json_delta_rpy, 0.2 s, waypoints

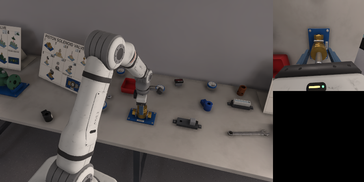R 568 -32 73, 1 0 -100, -97 -25 -1, 64. Base. Camera -113 -298 849, 68 30 -67, 41 -91 1

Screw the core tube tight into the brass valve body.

{"arm": {"position": {"x": -0.9, "y": -0.6, "z": -0.2}, "rotation": {"roll": 0.0, "pitch": 0.0, "yaw": 28.5}}, "base": {"forward": 0.2, "left": 0.0, "turn_left": 0.0}}
